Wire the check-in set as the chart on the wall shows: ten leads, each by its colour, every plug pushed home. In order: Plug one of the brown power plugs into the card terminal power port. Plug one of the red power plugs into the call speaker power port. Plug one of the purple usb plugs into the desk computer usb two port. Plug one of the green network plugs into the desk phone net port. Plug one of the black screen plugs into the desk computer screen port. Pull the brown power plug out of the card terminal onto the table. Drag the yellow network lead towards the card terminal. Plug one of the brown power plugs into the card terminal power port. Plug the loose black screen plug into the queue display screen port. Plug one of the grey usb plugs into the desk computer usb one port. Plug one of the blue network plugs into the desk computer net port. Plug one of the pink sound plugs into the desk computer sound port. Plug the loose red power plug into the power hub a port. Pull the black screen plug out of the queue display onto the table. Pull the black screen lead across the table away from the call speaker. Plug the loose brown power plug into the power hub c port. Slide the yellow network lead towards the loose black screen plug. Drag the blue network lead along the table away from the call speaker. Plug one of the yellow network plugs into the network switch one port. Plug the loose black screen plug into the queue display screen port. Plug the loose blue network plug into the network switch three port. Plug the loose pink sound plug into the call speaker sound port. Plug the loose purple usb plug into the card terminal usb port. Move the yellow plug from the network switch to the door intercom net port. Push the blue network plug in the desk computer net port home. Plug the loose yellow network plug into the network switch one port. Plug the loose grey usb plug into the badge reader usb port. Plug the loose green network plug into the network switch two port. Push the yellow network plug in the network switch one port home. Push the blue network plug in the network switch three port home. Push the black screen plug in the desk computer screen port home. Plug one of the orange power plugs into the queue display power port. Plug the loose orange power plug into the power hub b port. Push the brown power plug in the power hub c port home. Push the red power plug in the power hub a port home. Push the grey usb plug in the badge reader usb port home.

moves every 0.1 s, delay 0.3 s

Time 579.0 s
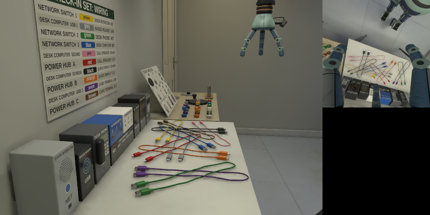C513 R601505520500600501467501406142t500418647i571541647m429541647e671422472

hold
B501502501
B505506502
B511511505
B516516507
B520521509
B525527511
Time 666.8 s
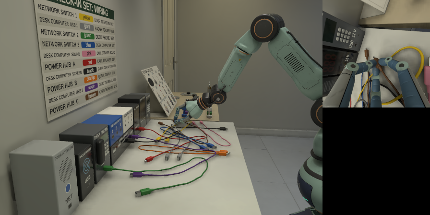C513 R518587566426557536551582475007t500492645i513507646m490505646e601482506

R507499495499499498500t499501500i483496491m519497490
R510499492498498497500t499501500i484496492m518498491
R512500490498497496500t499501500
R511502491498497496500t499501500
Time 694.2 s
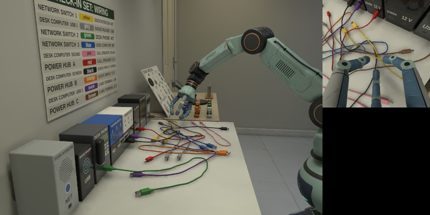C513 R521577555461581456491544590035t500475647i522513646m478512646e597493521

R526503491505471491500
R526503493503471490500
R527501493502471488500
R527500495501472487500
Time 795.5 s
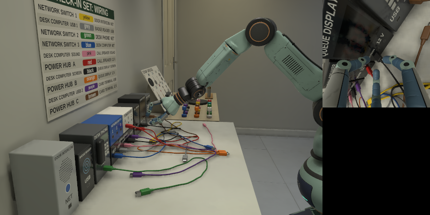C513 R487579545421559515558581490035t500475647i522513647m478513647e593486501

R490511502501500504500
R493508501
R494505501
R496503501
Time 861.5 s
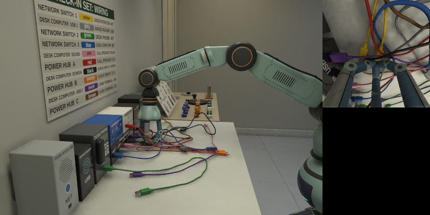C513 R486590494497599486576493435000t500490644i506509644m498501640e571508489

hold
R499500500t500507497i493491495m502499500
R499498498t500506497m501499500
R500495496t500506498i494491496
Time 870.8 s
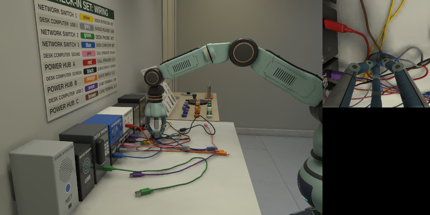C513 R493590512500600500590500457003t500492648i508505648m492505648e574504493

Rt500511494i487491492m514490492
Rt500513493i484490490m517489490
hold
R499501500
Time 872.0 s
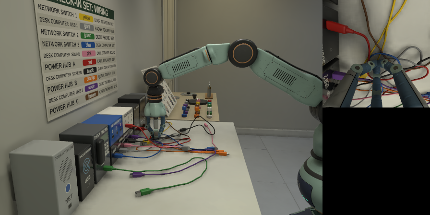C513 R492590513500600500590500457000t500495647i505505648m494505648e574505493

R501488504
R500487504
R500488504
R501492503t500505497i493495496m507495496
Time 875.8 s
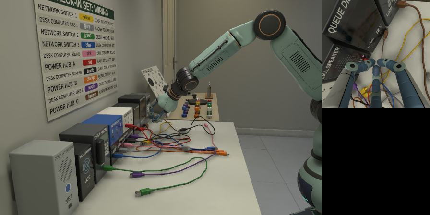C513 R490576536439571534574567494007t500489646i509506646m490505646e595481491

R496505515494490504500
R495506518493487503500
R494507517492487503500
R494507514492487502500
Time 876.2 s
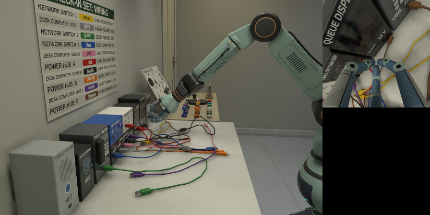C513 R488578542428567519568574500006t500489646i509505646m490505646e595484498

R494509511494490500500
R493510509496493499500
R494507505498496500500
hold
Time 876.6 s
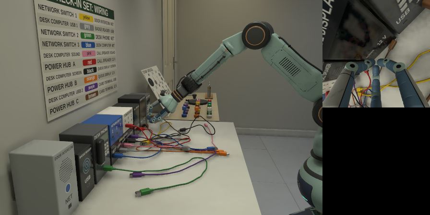C513 R486581548425566498566575504006t500489646i509505646m490505646e591491507

hold
R498504500500497499500
R496509501500494498500
R495511502500492497500
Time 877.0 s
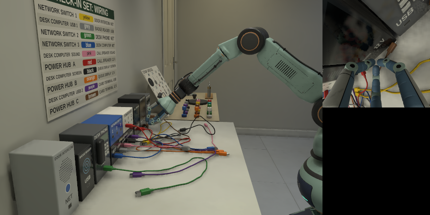C513 R485583549425566494566575505006t500489646i509505646m490505646e589493509

R496511501500491497500
R497509501500494498500
R498507500500497499500
R499504500
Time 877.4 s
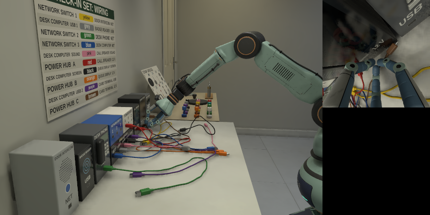C513 R483588549429569486568572513006t500489646i509505646m490505646e586499513

R500502500
R502501499i501501500
R505501499500499500500m501501500
R509501498500497500500i501502501
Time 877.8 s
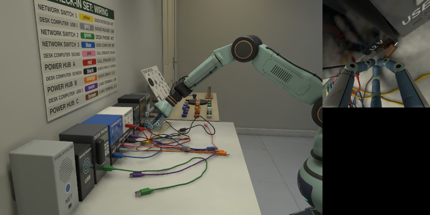C513 R482590549430570484568571515006t500489646i509505646m490505646e585501514

R511500497500495501500
R513500497500491500500m500502501
R513501498500488500500
R512501498500485500500i499502500
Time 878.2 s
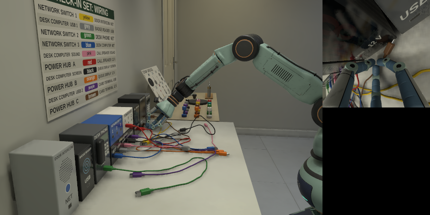C513 R486590548431570481567572518006t500489646i510505647m491505646e587499514

R511501498499483500500
R509500498499484500500i499503500
R507500499500487500500
R504497500500492499500
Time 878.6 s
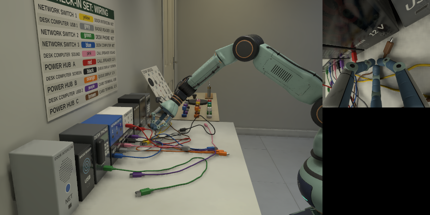C513 R491590547436570467562572532006t500489646i510505647m491505646e587501518

R502492500m499502500
R502485499m499500500
R505480498i500499500m500499500
R505483499
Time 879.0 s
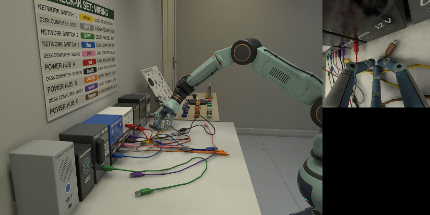C513 R494588546441570460558571540007t500489646i509507647m491506647e587503520

R503490500i500498500
R501495500
hold
hold
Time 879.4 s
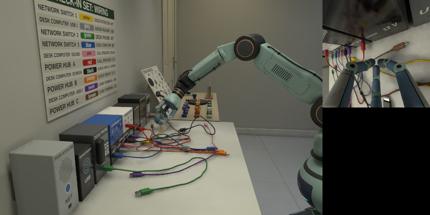C513 R496581546441570460558571540006t500489646i509506647m491506647e590499518

hold
R505490501t500488500i511506500m489506500
R513478502
R522470499m491505500
R527469496
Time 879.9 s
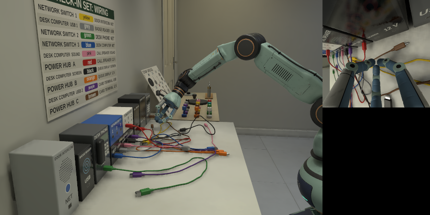C513 R496581546441570459558571539007t500488646i510506647m490506647e590498518

R528470494
R527474493
R523480493
R518485495
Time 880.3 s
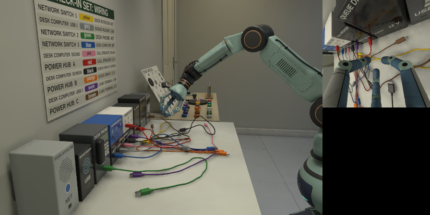C513 R507566545441570460558571539030t500477646i520511647m480511647e599487513

R510492497
hold
hold
hold
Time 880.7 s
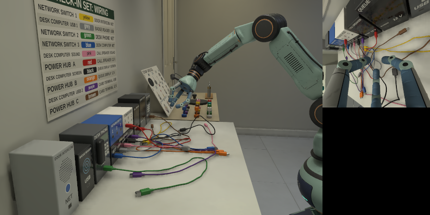C513 R515560543441570460558571539030t500477646i520511647m480511647e605481508

hold
B502504500
B505511500
B508519500
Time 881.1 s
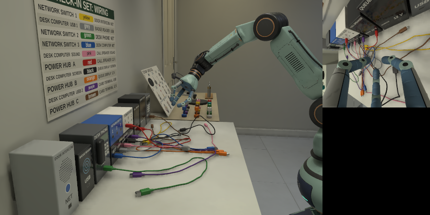C513 R515560542441570459558571540030t500477646i520511647m480511647e605481508

B510526500
B512530500
B513531500
B512529500
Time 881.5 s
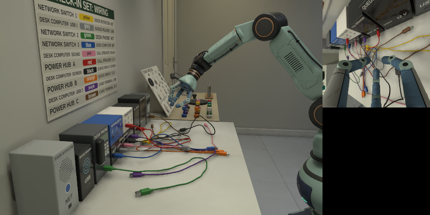C513 R512560537441570459558571539030t500477646i520511647m480511647e600481502

B511527500
B509522500
B506514500
B502506500
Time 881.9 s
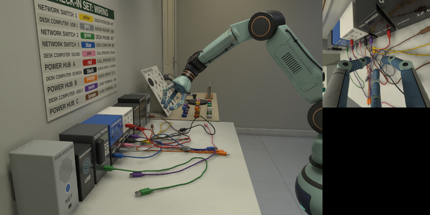C513 R504560525441570459558571539030t500477646i520511647m480511647e593481490

hold
hold
hold
hold
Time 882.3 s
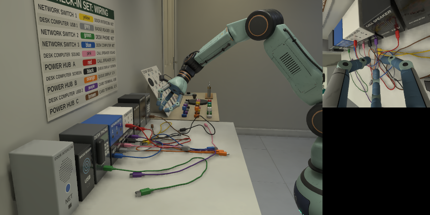C513 R500560520441570460558571540030t500477646i520511647m480511647e590481486

hold
R498502506500505500500t500501500i499500500m501499500
R496503511501510500500t500503499i495497498m505497498
R496501513502516500500t500499500i499500499m501499499
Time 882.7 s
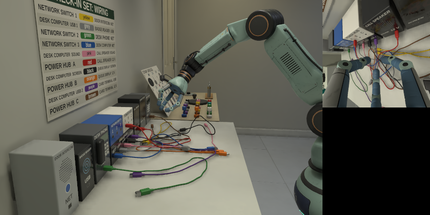C513 R501560520441570459558571540030t500477646i520511647m480511647e591481487

R497498512502522501500t500504498i494496497m507496497
R496495511502526502500t500500501i501501501m498501501
R496495512502529502500
R495496513502531502500i503502502
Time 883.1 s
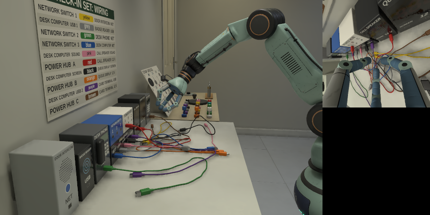C513 R499560526435570472564571529026t500478646i517510645m483510646e593478483

R495498513501531503500
R495501512501532503500
R495505512501531503500
R494510512500531503500
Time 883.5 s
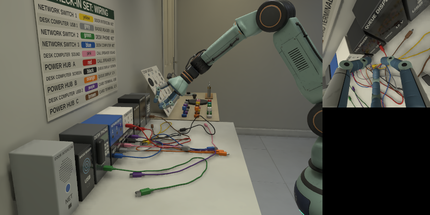C513 R497558532427568504568573501027t500478647i518511646m481510647e597473475

R494515513500531502500
R494520513500531502500
R493522512501530502500
R492523511502528502500
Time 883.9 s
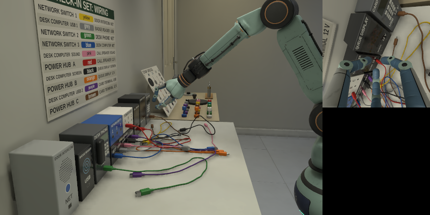C513 R494561539433565537557576471028t500478647i519511647m481511647e594474472

R493524509503525502500
R495522508503522502500
R495520508503519502500
R495519507502513501500
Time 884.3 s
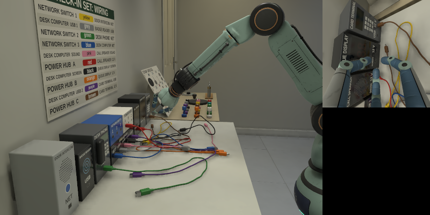C513 R492570545453562562538578450028t500478647i519511647m481511647e583481473

R496517506502508500500
R498510504501504500500
hold
hold
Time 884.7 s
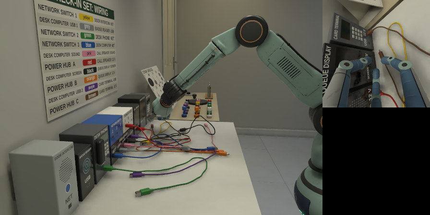C513 R491579548468559574523580445028t500478647i519511647m481511647e573490475

hold
R496506506
R493513512
R492516514
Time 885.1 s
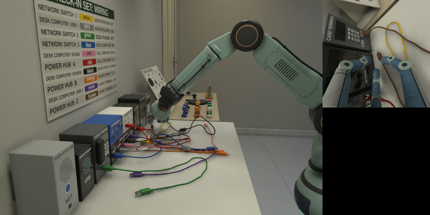C513 R491581549470559575522581445028t500478647i519511647m481511647e573490475

R493514513
R495511511
R496509509
R497506506
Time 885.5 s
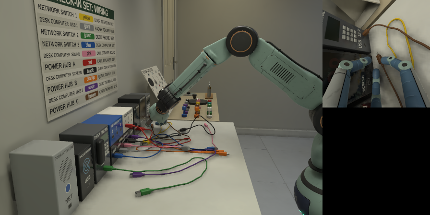C513 R487587555470559575522581445028t500478647i519511647m481511647e568496479

R498503504t500505500i496497500m505498500
R499503502
R500504501t500506500i495498500m505498500
R500505500t500506500i495498500m505498500
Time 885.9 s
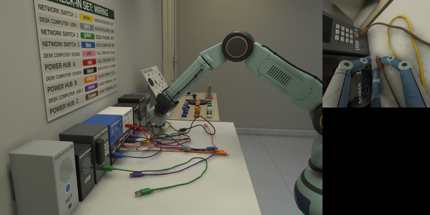C513 R486589558470559575522581445023t500481647i517509647m483509647e567499480

R500506500t500505500i495499500m504499500
R500506500500501500500t500506500i500502500m500502500
R500506501t500506500
R500506501t500504499
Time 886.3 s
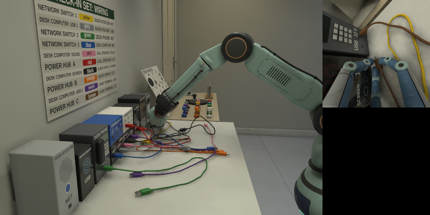C513 R486591558470559575522581446011t500488647i513504646m487504646e566500481

R500507501t500504497i492500498m507500498
Rt500509494i486496494m513496494
Rt500513492i482494491m517494491
Rm516496492
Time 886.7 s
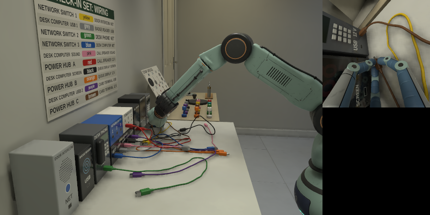C513 R486591558470558576521581446009t500490647i513503645m487503645e566500481

Ri483496492
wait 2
R500501500
R500495499
R501486496
R503477490499499500500t500508496i482493490m516494491
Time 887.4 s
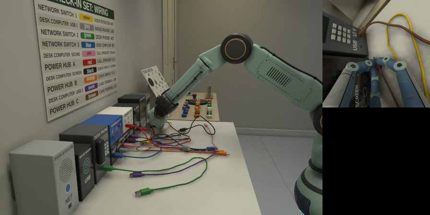C513 R486591558470558576521581446006t500492645i512503646m488503645e566500481

R507474480497494498500t500505498i481493489m516492491
R510473469494489497500
R513476459492483496500t500506497
R514478451491478495500
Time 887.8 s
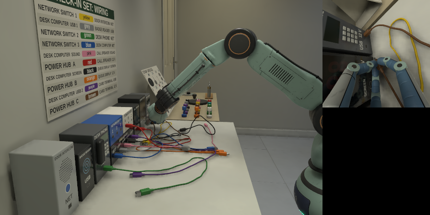C513 R487582553468560573525580445005t500495644i512504646m489505645e571493477

R513482448491475496500
R510486448493473498500m517494490
R506490452495473502500
R503494457497474504500t500505497i480494488
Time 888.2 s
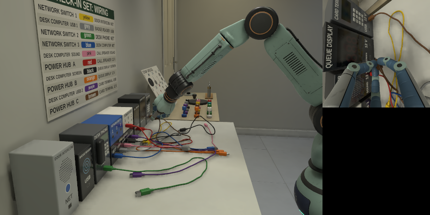C513 R492573532452570553546571447005t500495644i512504646m488504645e586478470

R500498468498480504500
R498500481500487504500
R497501487502490504500
R497501488502491505500
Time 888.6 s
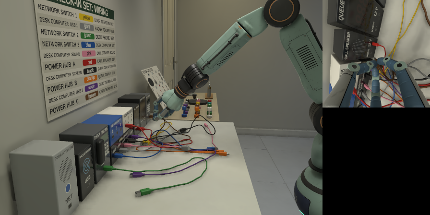C513 R493569513435570530560571464005t500495644i512504646m489505645e596472466

R495500488502491505500
R490500487504489506500
R486500489506488508500
R483500493506490508500t500504498i479495488m518494490
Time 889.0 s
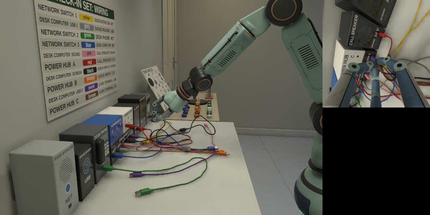C513 R491569508427565522560576474005t500495644i512504646m489505645e596471466

R482500497505493507500
R482500499
R485500501
R492500501
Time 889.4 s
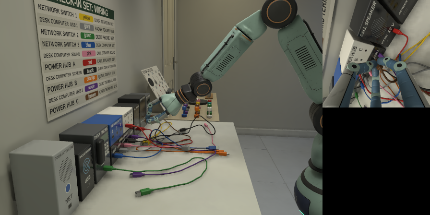C513 R484568504418555516554584490005t500495644i512504646m489505645e592474468

hold
R500500500
Rt500503499i479496488
hold
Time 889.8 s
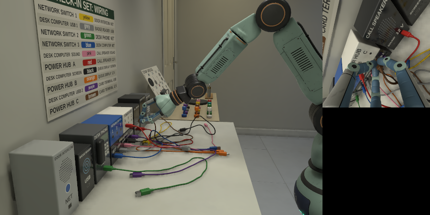C513 R480568505417554515553584490005t500494644i512504646m489505645e590475468

hold
hold
Ri478496487m518495490
hold
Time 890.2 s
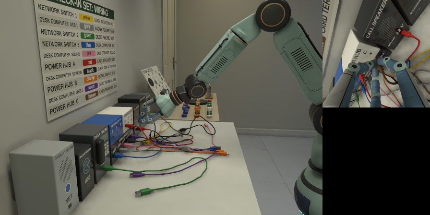C513 R480568505417554515553584490005t500494645i512504646m489505645e590475468

hold
hold
hold
hold
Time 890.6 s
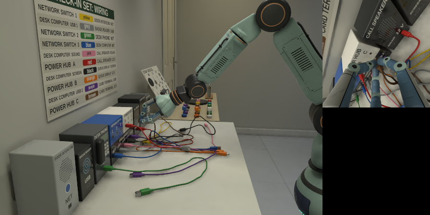C513 R480568505417554515553584490005t500494645i512504646m489505645e590475468

R498498503500497501500
R497496505500494501500
R496496505500493501500
R495497504500493501500
R495499503500495501500
R495500502500497501500
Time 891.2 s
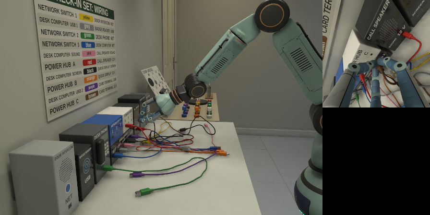C513 R479567506416553511552585493005t500494645i512504646m489505645e589476470

R495501500
R496502499m519495490
R496502499
R497502499
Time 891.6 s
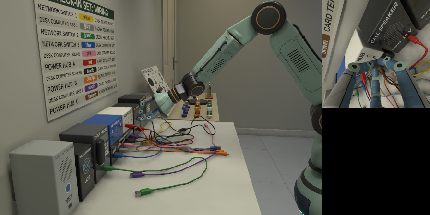C513 R477567507415552505552586497005t500494645i512504646m489505645e587478472

R497502499t500502499
R498501500m519495489
R498500501
R497500501
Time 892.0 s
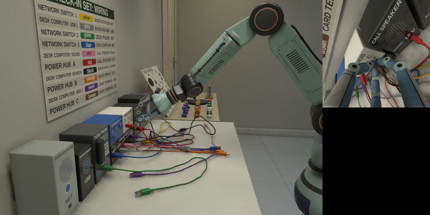C513 R475568506415552505552586497005t500495645i512504646m488505646e586478472

hold
R498500500
hold
hold
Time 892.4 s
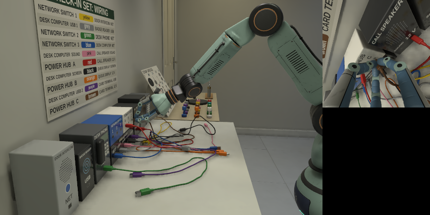C513 R474568506415552505552586497005t500495644i512505646m489505645e586479472

R498500500t500507496i471491479m527491482
R497500500t500509495i469490477m529489480
Ri468490476m529489479
R496500501i469491478
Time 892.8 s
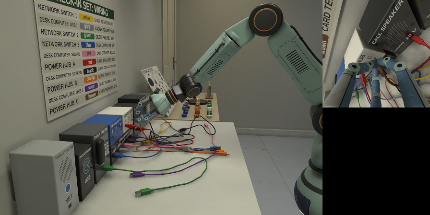C513 R474568506415552505552586497005t500495644i512504646m489505645e586479472

R494500501
R492500501i469491477m528490480
R491500501t500507496
R491501501
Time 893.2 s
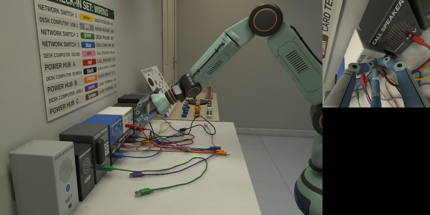C513 R474567507415552505552586497003t500496644i511504646m489505645e586479472

R490501501
R490501501t500505498
R490502501t500512492i475486483m525487484
R491502501
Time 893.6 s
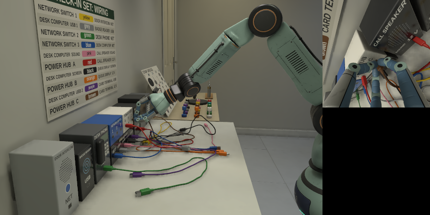C513 R473567507415552505552585497003t500497643i511506645m489505645e585479473

R494502500
R499503499
hold
hold
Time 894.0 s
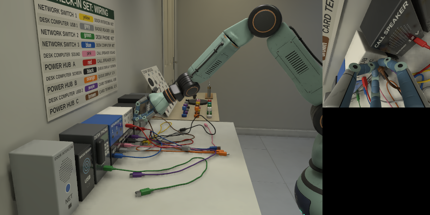C513 R472567507415552505552585497000t500500641i511505645m489503645e585479473

hold
R496500500t500513491i471485478m528488479
R495499500t500516488i467483473m532486474
R494499500i467483472m532485473
